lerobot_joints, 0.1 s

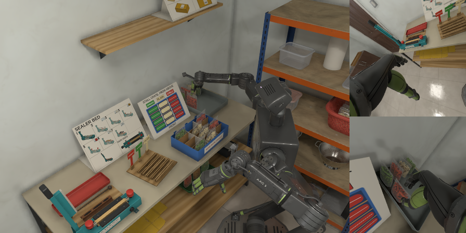R joints 87 76 -87 77 50 -81 104, 484 -655 173, 27 -4 -96, -9 -100 2, 34, tips 15 22 124, 24 71 125, 6 72 125, -10 40 66, -21 39 59. L joints 50 113 -16 131 106 -75 33, 308 358 345, 0 0 -100, -100 0 0, 96, tips 15 12 123, 21 -106 124, 4 -106 125, -13 -107 122, -28 -104 102. Torso joints 400. Base. Camera 289 1212 1361, 14 -79 -60, -99 -15 -4
{"right_j1.pos": 87.2, "right_j2.pos": 76.3, "right_j3.pos": -86.9, "right_j4.pos": 76.6, "right_j5.pos": 49.5, "right_j6.pos": -81.4, "right_j7.pos": 103.8, "right_grip.pos": 36, "right_thumb_x.pos": 15.2, "right_thumb_y.pos": 22.4, "right_thumb_z.pos": 124.2, "right_index_x.pos": 23.8, "right_index_y.pos": 71.5, "right_index_z.pos": 124.9, "right_middle_x.pos": 6.3, "right_middle_y.pos": 71.7, "right_middle_z.pos": 124.7, "right_ring_x.pos": -9.8, "right_ring_y.pos": 40.0, "right_ring_z.pos": 66.1, "right_little_x.pos": -21.2, "right_little_y.pos": 39.4, "right_little_z.pos": 59.1, "left_j1.pos": 50.5, "left_j2.pos": 112.7, "left_j3.pos": -15.9, "left_j4.pos": 131.2, "left_j5.pos": 106.2, "left_j6.pos": -74.7, "left_j7.pos": 33.2, "left_grip.pos": 100, "left_thumb_x.pos": 15.0, "left_thumb_y.pos": 12.0, "left_thumb_z.pos": 123.1, "left_index_x.pos": 21.1, "left_index_y.pos": -105.7, "left_index_z.pos": 124.2, "left_middle_x.pos": 4.0, "left_middle_y.pos": -106.2, "left_middle_z.pos": 125.3, "left_ring_x.pos": -12.6, "left_ring_y.pos": -106.9, "left_ring_z.pos": 121.5, "left_little_x.pos": -28.2, "left_little_y.pos": -104.4, "left_little_z.pos": 102.2, "t1.pos": 400.4, "forward.pos": 0.0, "left.pos": 0.0, "turn_left.pos": 0.0}

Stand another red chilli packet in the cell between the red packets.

{"right_j1.pos": 89.1, "right_j2.pos": 71.1, "right_j3.pos": -89.2, "right_j4.pos": 68.1, "right_j5.pos": 48.7, "right_j6.pos": -84.6, "right_j7.pos": 106.6, "right_grip.pos": 35, "right_thumb_x.pos": 15.1, "right_thumb_y.pos": 22.9, "right_thumb_z.pos": 124.1, "right_index_x.pos": 23.8, "right_index_y.pos": 71.3, "right_index_z.pos": 124.9, "right_middle_x.pos": 6.3, "right_middle_y.pos": 71.6, "right_middle_z.pos": 124.7, "right_ring_x.pos": -9.8, "right_ring_y.pos": 40.4, "right_ring_z.pos": 65.5, "right_little_x.pos": -21.4, "right_little_y.pos": 39.8, "right_little_z.pos": 58.9, "left_j1.pos": 50.4, "left_j2.pos": 112.7, "left_j3.pos": -15.7, "left_j4.pos": 131.2, "left_j5.pos": 106.3, "left_j6.pos": -74.8, "left_j7.pos": 33.2, "left_grip.pos": 100, "left_thumb_x.pos": 15.0, "left_thumb_y.pos": 12.0, "left_thumb_z.pos": 123.1, "left_index_x.pos": 21.1, "left_index_y.pos": -105.6, "left_index_z.pos": 124.2, "left_middle_x.pos": 4.0, "left_middle_y.pos": -106.2, "left_middle_z.pos": 125.3, "left_ring_x.pos": -12.6, "left_ring_y.pos": -106.9, "left_ring_z.pos": 121.5, "left_little_x.pos": -28.2, "left_little_y.pos": -104.4, "left_little_z.pos": 102.2, "t1.pos": 399.7, "forward.pos": 0.0, "left.pos": 0.1, "turn_left.pos": 0.0}
